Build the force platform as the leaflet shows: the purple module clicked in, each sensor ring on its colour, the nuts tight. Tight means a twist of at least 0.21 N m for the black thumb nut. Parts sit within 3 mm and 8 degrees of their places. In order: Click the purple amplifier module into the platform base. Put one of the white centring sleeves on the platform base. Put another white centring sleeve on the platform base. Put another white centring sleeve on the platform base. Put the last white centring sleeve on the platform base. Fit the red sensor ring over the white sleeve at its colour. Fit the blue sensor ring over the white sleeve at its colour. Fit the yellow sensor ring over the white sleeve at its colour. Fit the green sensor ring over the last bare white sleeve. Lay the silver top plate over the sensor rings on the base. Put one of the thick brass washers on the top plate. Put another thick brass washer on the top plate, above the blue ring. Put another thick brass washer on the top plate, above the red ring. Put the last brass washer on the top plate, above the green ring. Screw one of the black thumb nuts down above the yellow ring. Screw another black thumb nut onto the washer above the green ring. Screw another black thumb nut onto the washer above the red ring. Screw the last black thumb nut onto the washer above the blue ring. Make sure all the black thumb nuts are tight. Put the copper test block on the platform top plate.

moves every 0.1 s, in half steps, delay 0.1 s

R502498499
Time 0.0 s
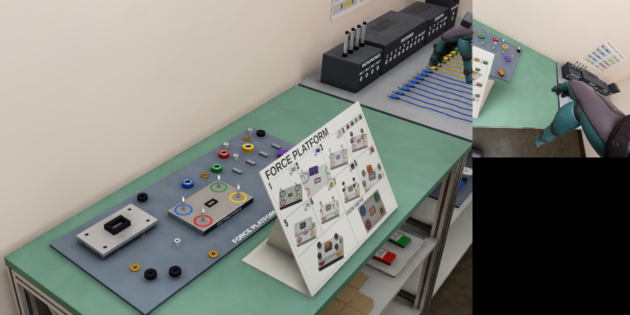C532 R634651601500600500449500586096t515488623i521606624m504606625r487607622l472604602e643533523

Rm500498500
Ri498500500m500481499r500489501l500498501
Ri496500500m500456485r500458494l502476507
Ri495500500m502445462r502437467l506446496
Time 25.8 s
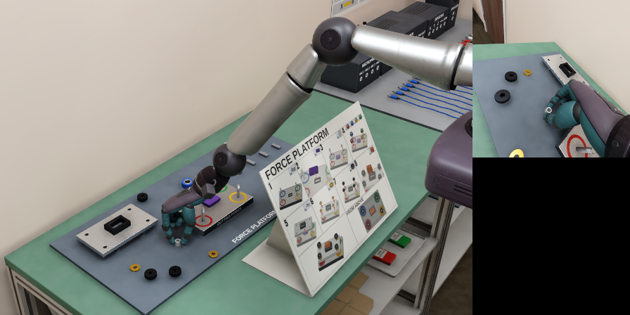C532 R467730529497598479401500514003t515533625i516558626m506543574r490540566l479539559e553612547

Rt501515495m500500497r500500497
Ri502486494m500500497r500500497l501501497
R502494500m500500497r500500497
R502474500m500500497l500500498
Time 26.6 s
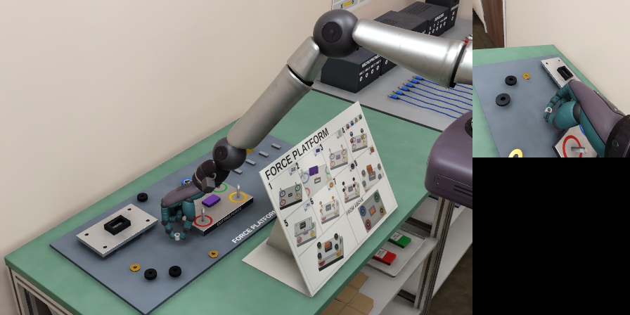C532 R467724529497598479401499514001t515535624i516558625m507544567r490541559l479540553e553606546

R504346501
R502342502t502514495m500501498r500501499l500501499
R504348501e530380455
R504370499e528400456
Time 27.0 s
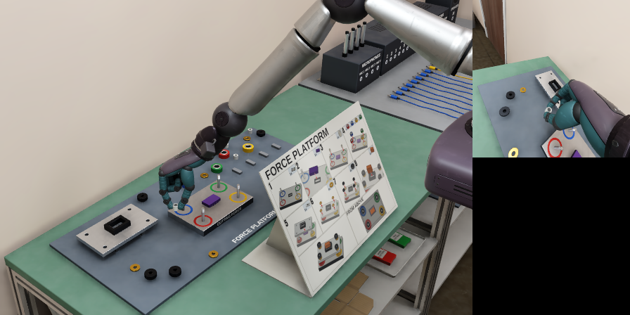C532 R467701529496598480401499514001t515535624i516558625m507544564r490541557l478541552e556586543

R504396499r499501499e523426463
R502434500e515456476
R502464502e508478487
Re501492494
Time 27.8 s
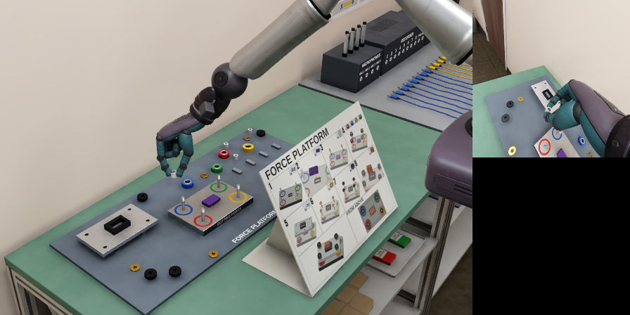C532 R467682529497598479401500514001t515535624i516558625m507545563r490543556l478541551e561571537

R504506499e500512500
R504520499e500524500
R504538499e498542500
R502554502e496556503
R502564502e494564503
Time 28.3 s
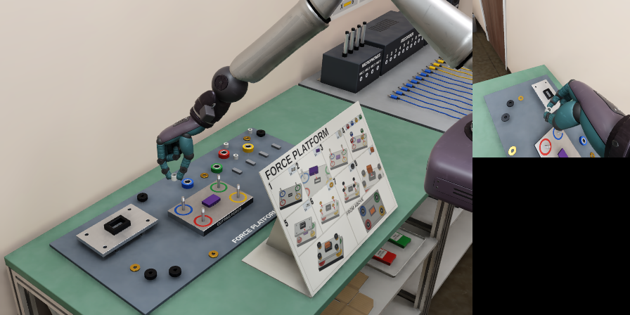C532 R467684529497598479401500514001t515535624i516558625m507545563r490543556l478541551e561574537

R502562502e496564503
R504560499e498562500
R504558499e498562500
R504556499e500560500
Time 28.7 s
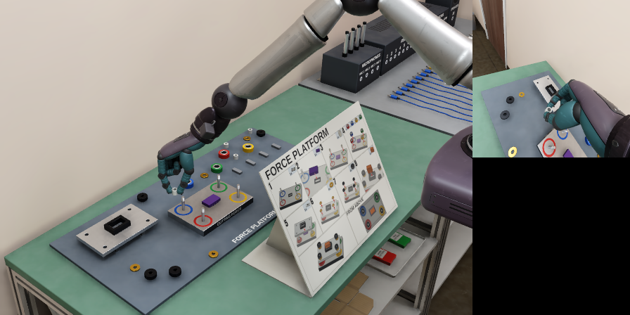C532 R467694529497598479401500514001t515535624i516558625m507545563r490543556l478541551e561584537

R502556500e498560500
R502552502e498558498
R502552502e500556498
R504546501e501552496
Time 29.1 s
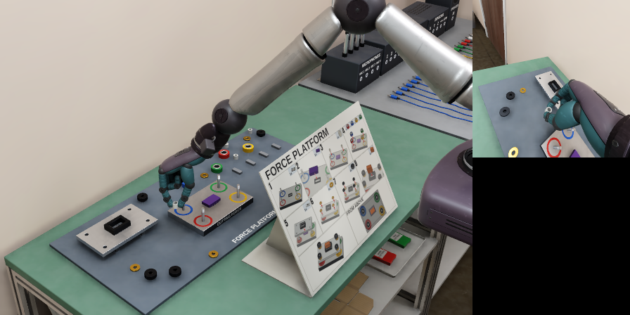C532 R467704529497598479401500514001t515535624i516558625m507545563r490543556l478541551e561593537

R504532499e503542495
Re501524496
hold
R502500500
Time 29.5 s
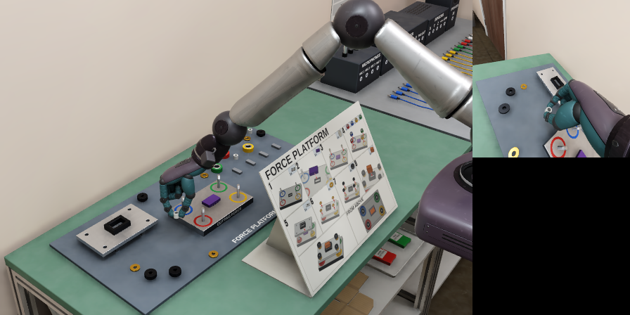C532 R467710529497598479401500514001t515535624i516558625m507545563r490543556l478541551e561599537

hold
hold
hold
R519498518
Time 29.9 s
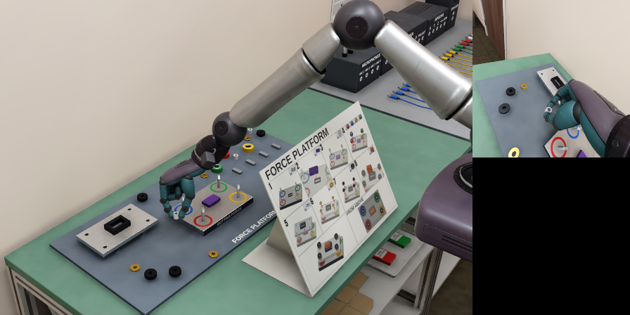C532 R467710529497598479401500514001t515535624i516558625m507545563r490543556l478541551e561600537

R536500540500502500500
R558500569
R572502585
R572508583
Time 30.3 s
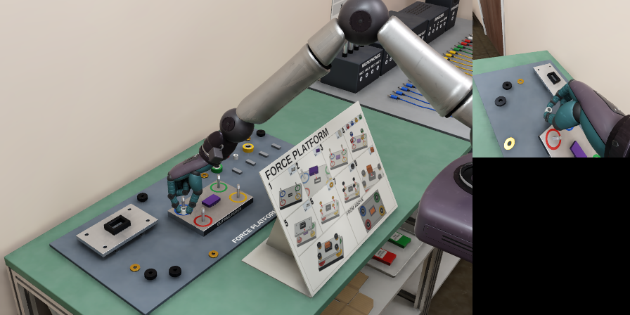C532 R471711534497598480401500514001t515535624i516558625m507545563r490543556l478541551e564599541

R560512569
R540512543
hold
R509502509
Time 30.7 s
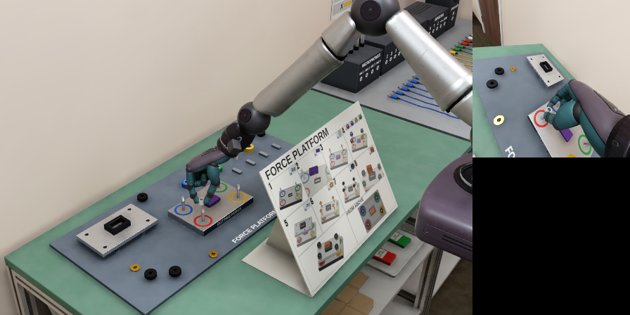C532 R481712546497598480401500514001t515535624i516558625m507545563r490543556l478541551e572599553

hold
hold
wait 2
R502502500
R502508500
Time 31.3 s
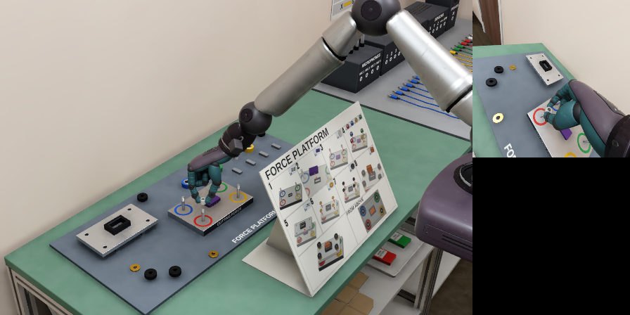C532 R482713547497598479401500514001t515535624i516558625m507545563r490543556l478541551e572599554

R502512500
R502514502
R502512502
R504514501
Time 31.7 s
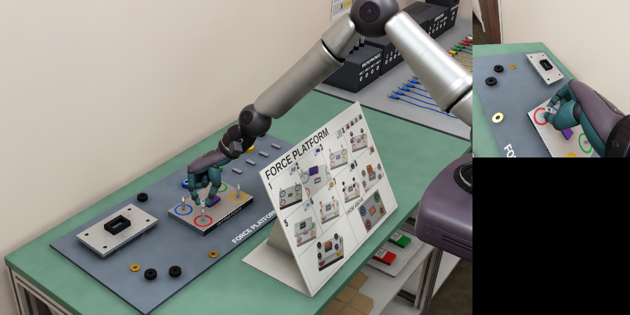C532 R481714547497598480401500514001t515535624i516558625m507545563r490543556l478541551e572600555

R504512499
R504514499
R502512500
R502516500
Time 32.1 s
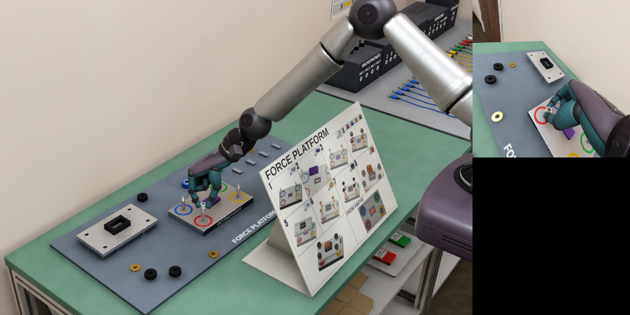C532 R481716547497598480401500515001t515535624i516558625m507545563r490543556l478541551e572602556

R504514499
R504514499
R504512499
R504514499
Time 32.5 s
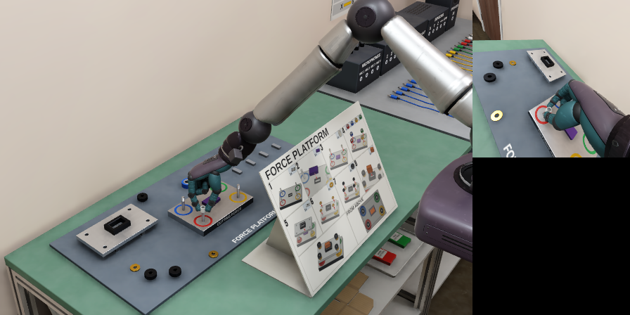C532 R481719547497598480401500514001t515535624i516558625m507545563r490543556l478541551e571604557

R504512499
R504514499
R504514501
R502514502
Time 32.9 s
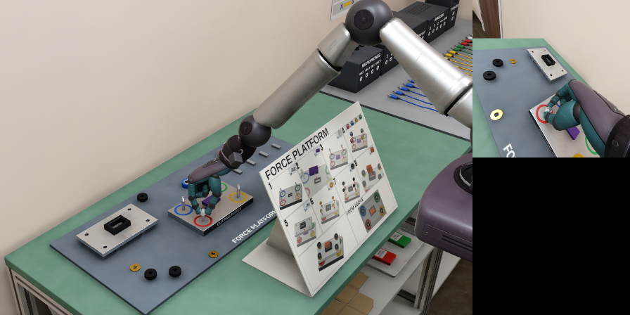C532 R481721547497598480401500514001t515535624i516558625m507545563r490543556l478541551e570606558

R502514502
R502512500
R504512499
R504512499
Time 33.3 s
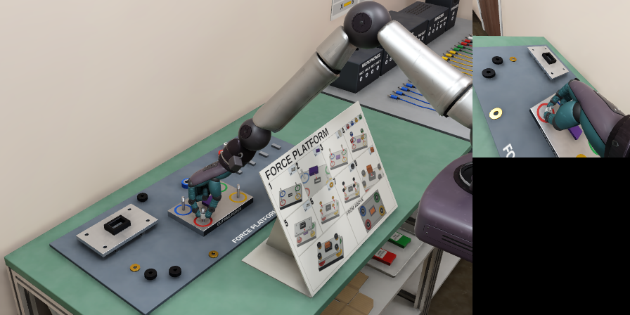C532 R481724547497598479401500514001t515535624i516558625m507545563r490543556l478541551e570608558

R504510501
hold
hold
hold
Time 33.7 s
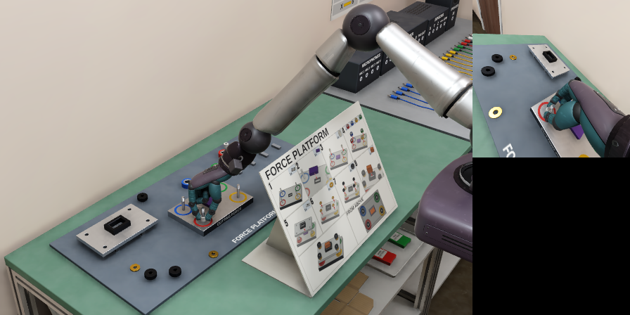C532 R481726547497598479401500514001t515535624i516558625m507545563r490543556l478541551e570609559

Rt501512497
Rt501505499i501494498
Rt500499500i500501500
Rt500498500i500503500
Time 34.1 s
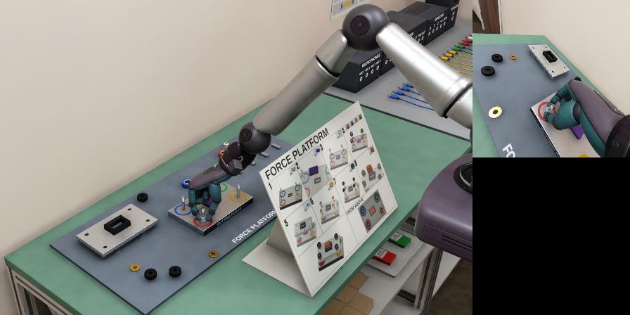C532 R481726547497598480401500514002t515535624i516558625m507545563r490543556l478541551e570609559

Rt500496500i500504500
Rt500492500i499508500m500499503r500498502l500499502
Rt500494500m500500504r500498506l500499503
Rt500496500i500504500m500497506r500500505l501497504
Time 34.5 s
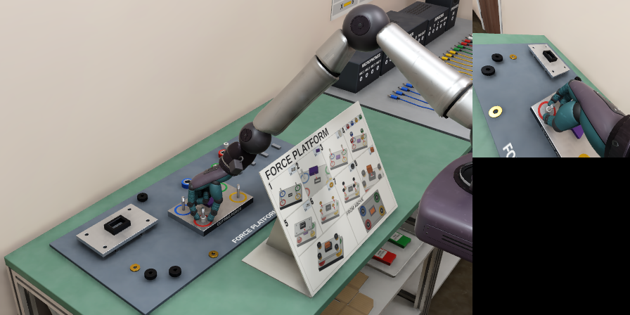C532 R482726547497598479401500514011t515529624i515565626m507544565r490541557l478541552e570609559

Rm499499507r500500503l501499505
Rt500499500i500499500r500500502
Rm500501504r500500502l500501503
R502482500r500500502l500500502
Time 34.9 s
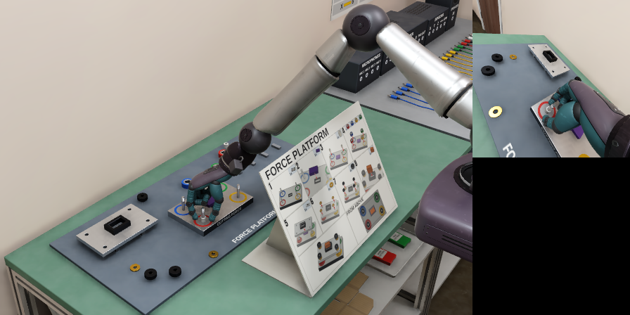C532 R482726547497598479401500514014t515527624i515568626m506543572r490541562l478539557e570609559

R502460502m500501502r500500502
R504430518502502500500r500500502
R508410541502506500500l501500501
R513418577504510499500r500499501
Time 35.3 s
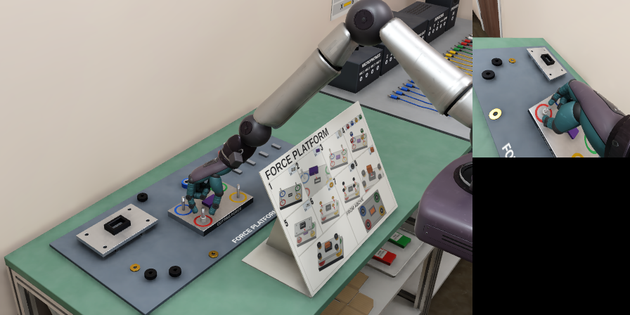C532 R482719548497598480401500515014t515526624i515567626m506544574r490541565l478539559e571606558

R517444613506512499500r500499501
R521472640508514497500
R523488652510514497500
R524494658510516497500
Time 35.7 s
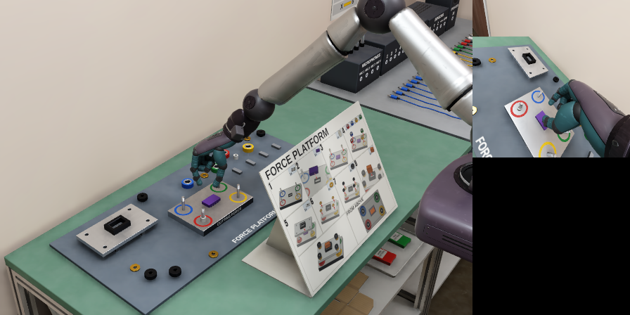C532 R484711565496599483402500521014t515526624i515567626m506544574r490540566l479539560e576599558

R524496658510516499500
R524498660510516499500
R526498658510516497500
R524498658510516497500
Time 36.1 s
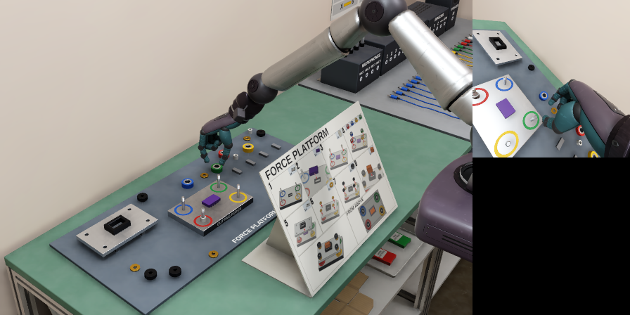C532 R487711591496599489405500530014t515526624i515567626m506544574r490540566l479539560e578602563

R524498658510516497500
R524498658510516497500
R524498658510516497500
R523506654510516497500
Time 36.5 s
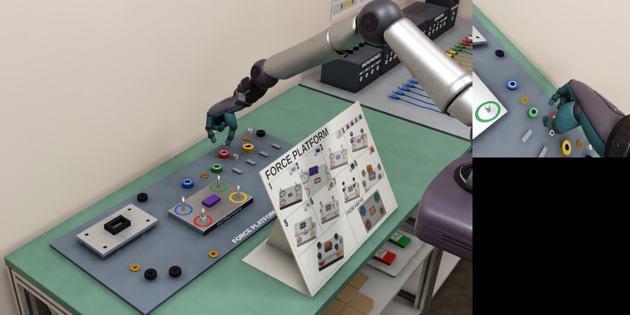C532 R490711613498600493407501537014t515526624i515567626m506544574r490540566l479539560e579609568

R522518644510516497500
R517536613508514497500
R513550577508510497500
R510544541
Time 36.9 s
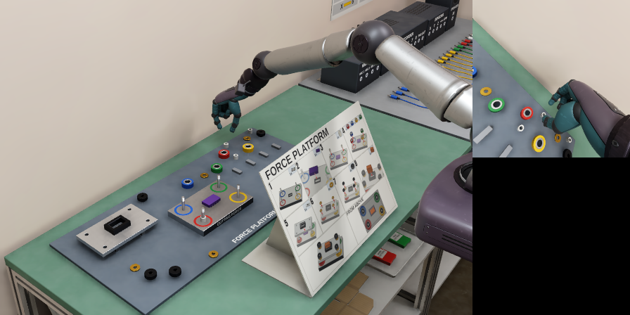C532 R493714638500600498411501545014t515526624i515567626m506544574r490540566l479539560e577623573

R504528518504504499500
hold
hold
hold
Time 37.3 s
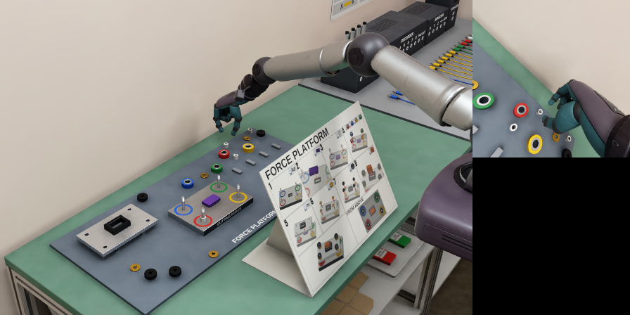C532 R494719642500600500412501547014t515526624i515567626m506544574r490540566l479539560e576630574

R500516498
R498534498
R498550498
R500556498
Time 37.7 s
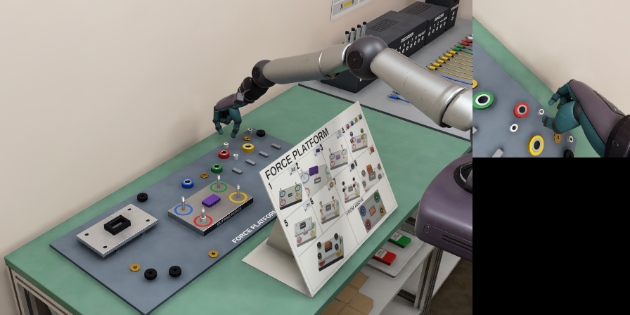C532 R494722642500600500412500547014t515526624i515567626m506544574r490540566l479539560e576632574

R500546500
R502536500
R502520498
R502510498
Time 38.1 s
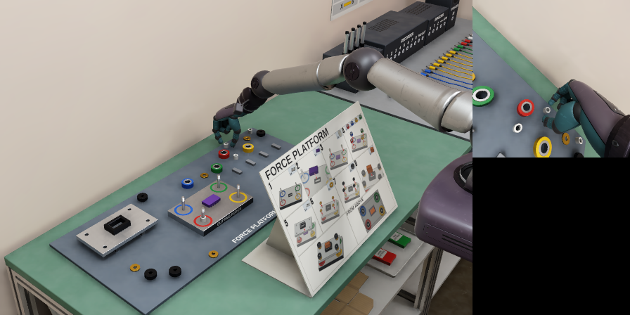C532 R493729642500600500412501547014t515526624i515567626m506544574r490540566l479539560e575640574

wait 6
Ri500500499
hold
hold
R502498498i500501500
hold
hold
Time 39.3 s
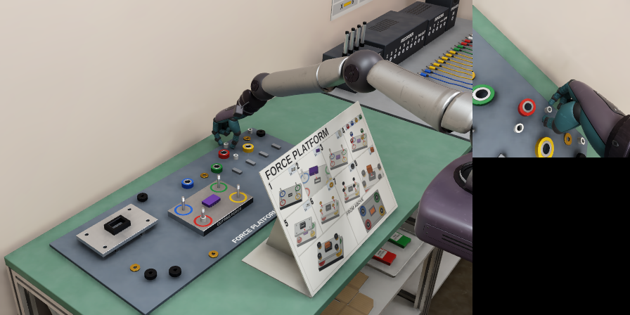C532 R493731642500600500412500547014t515526624i516567625m506544574r490540566l479539560e575641574

Rt500504500i500497500
hold
Rt500504500
Rt500504500i500497500
hold
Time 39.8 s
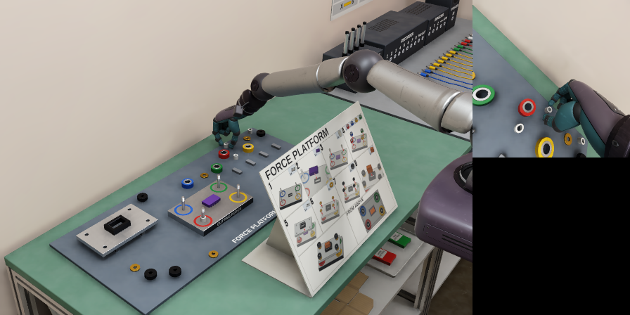C532 R493731642500600500412500547009t515530624i516565625m506544574r490540566l479539560e575641574

Rt500504500i500497500
Rt500504500i500497500
Rt500504500i500497500
Rt500504500i500497500
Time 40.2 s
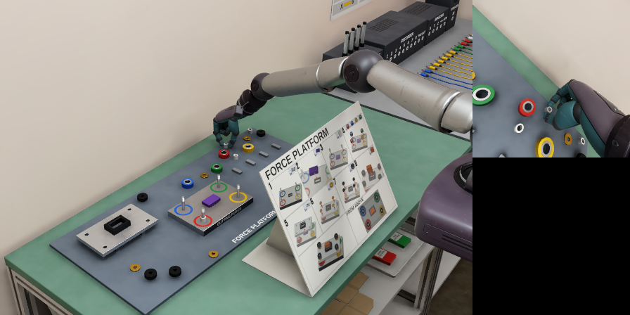C532 R493730642500600500412500547004t515534624i516561625m506544574r490540566l479539560e575641574

Rt500501500i499500500
Rt500506498i500495499m500500499r500500499l500500499
Rt501511496i502490497m500500497r500500497l500500497
Rt501514495i502487495l501500497
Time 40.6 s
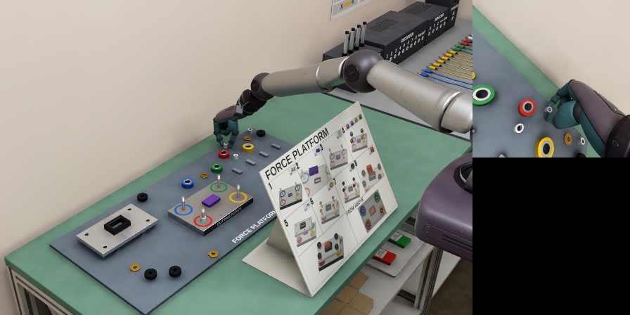C532 R493730642500600500412500547002t515536624i515561625m506544574r490540565l479539559e575641574

Rt501512496i502487495m500500497r500500497
Rt501513496i502486495m500500497r500500497l501501497
Rm500500497
R502484498i502487496m500500497r500500497l500500498
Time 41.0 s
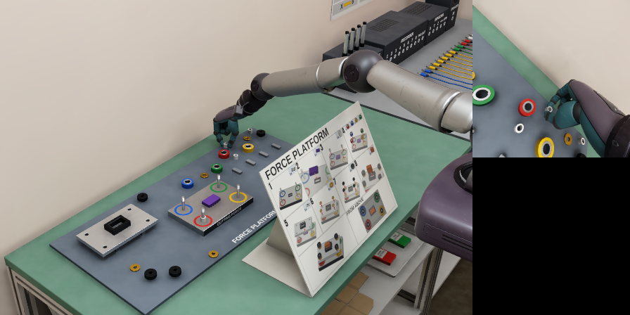C532 R493731642500600500412500547000t515537624i516559625m506544570r490540561l479540556e575641574

R502462498m500500497r500501497l500500498
R501428490
R497398476m500500497r500501498l500501498
R486394445
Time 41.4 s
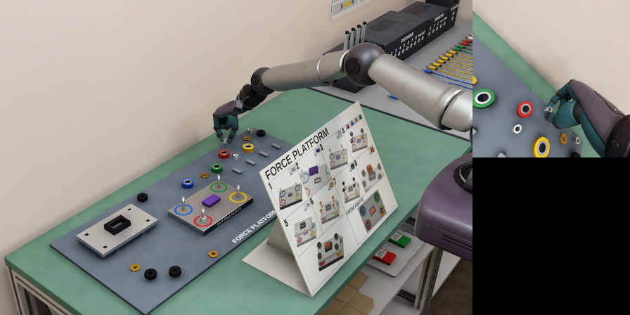C532 R493726641500600500412500547000t515537624i516559625m506544567r490541558l479540553e575637574

R475414405
R464446370500500500500t502513495m500501497r500501499l500501499
R459472348
R458488340
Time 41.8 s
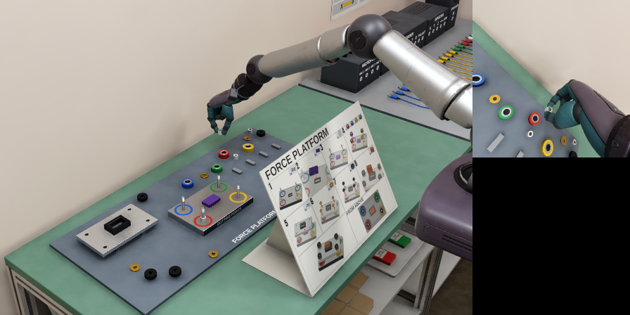C532 R488712627500600500412500547001t515537624i516560625m506545563r490542557l478541552e574618568

R458496338t502513496r500501499
R456498339
R456498339
R456498339
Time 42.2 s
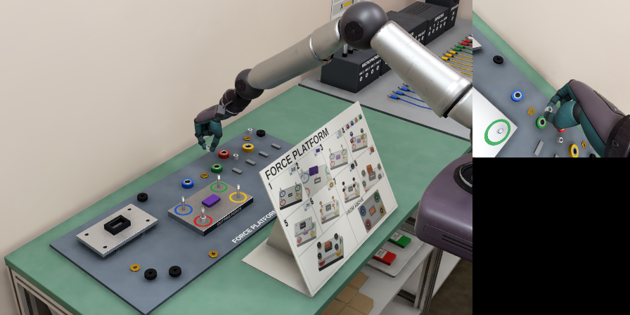C532 R481711601500600500412500547001t515537624i516559625m506545562r490542556l478542551e567606554

R456498339
R456498341
R458500344
R463502360
